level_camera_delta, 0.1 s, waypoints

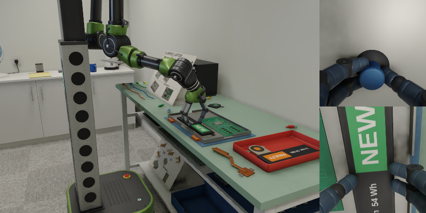R 145 389 1044, -1 100 0, -92 -1 -39, 40, tips 0 -28 145, 12 29 146, -12 29 146. L -284 210 1873, 0 100 0, -46 0 89, 12, tips 0 16 144, 12 -13 146, -12 -12 145. Base. Camera 423, 0 30 96, 100 1 0

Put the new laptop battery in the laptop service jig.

R500501500500500500514t500492501i500506501m500506500 L501499499500501500488t500486495i500512495m500513494 B500501500
